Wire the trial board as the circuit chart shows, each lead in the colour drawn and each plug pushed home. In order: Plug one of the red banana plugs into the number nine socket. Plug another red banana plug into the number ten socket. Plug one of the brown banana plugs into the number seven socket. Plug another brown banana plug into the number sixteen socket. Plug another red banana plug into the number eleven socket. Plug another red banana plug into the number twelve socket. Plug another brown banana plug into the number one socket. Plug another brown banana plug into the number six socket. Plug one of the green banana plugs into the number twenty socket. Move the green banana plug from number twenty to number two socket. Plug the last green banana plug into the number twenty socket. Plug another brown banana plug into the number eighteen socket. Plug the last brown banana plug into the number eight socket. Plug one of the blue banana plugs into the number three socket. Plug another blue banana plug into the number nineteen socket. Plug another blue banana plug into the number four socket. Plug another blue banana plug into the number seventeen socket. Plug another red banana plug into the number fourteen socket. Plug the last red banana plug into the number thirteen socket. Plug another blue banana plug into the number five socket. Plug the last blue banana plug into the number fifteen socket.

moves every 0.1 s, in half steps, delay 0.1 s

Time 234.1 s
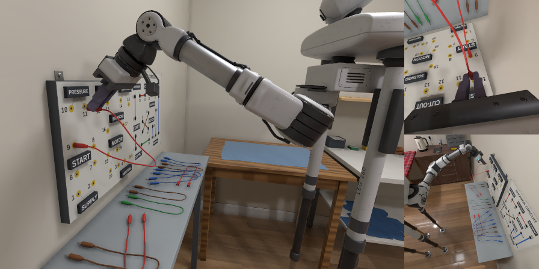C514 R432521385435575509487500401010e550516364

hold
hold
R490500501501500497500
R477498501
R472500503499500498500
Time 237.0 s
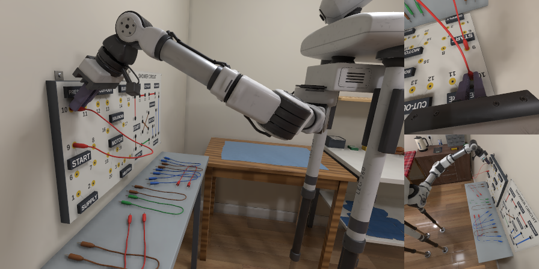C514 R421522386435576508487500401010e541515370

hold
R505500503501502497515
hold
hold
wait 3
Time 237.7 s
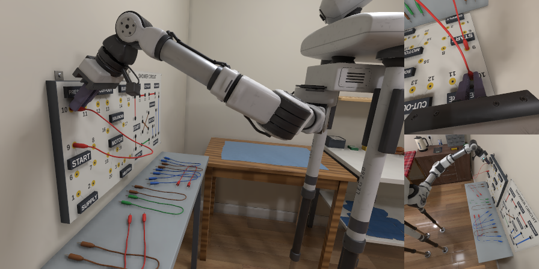C514 R421522386435576509486500401010e541515370

hold
hold
hold
hold
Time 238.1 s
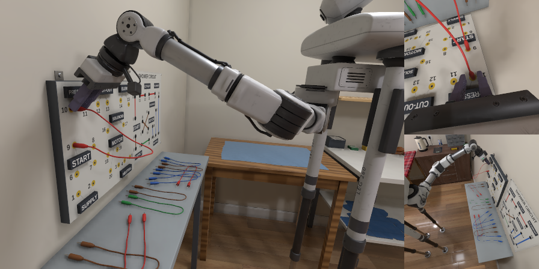C514 R422522386436576509486500401025e542515370

R512486498
R536462494
R568456490
R600468484e575496454
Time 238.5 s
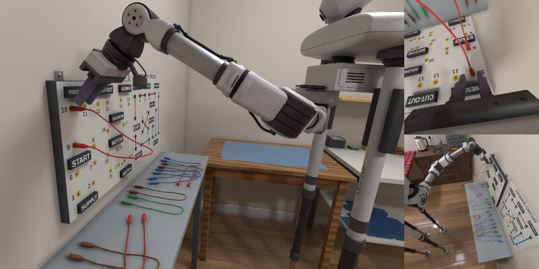C514 R428517386436576509486500401025e544513369

R618486482499500498500e591508449
R622492481e596516454
R623498483e601516461
R625500482
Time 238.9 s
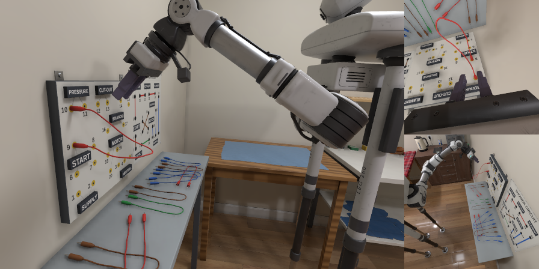C514 R453512382435576509486500401025e562515359

R619512478
R607538473501502496500e591550481
R578572468
R537600467501504496500e554570497
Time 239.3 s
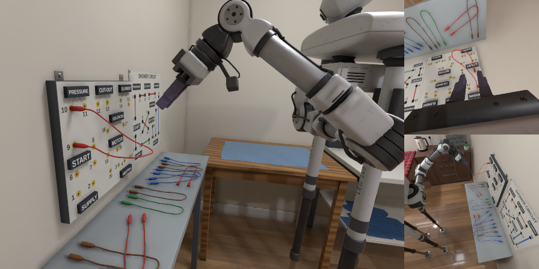C514 R477517377436576509486500401025e584522353

R508618466500504494500e537572503
R494622468500504494500e519568506
R490622470499504496500e516568510
R488620468499504496500e513566513
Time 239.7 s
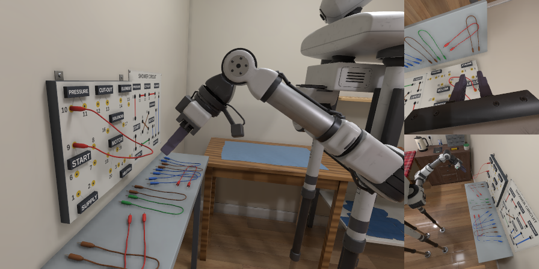C514 R479543370439579511483500401025e593538354

R488618468499504496500e511562515
R488620470499504496500e508560516
R478616471499502496500e497554516
R461610477499502496500e478544516
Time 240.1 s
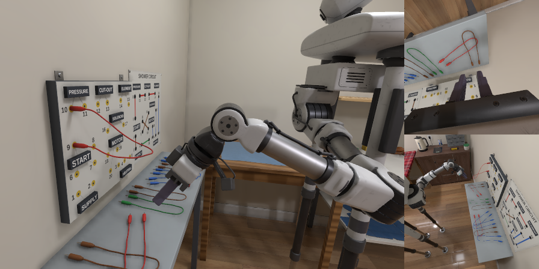C514 R476569364442580512480500402025e595552357

R435594488e449526512
R410570500e423510510
R392550510e403500513
R383538515e392492518
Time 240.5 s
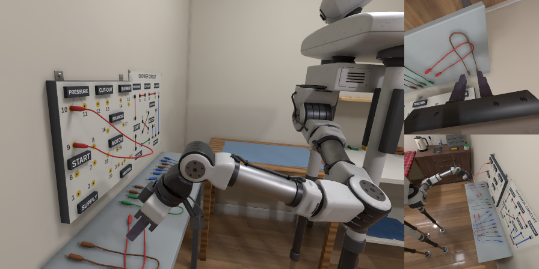C514 R460588362443581513478500402025e585559359

R379530516e389488526
R380528518e387484535
R392524518e399482537
R416516513
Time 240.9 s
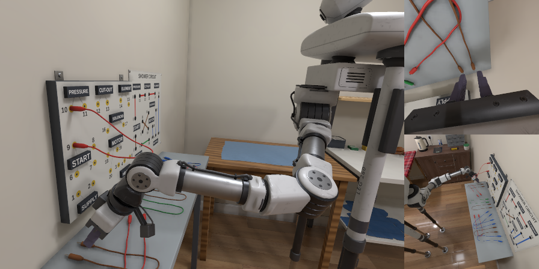C514 R435597366444582513478500402025e561556365

R446508507
R474500504
hold
R497496499501500502500
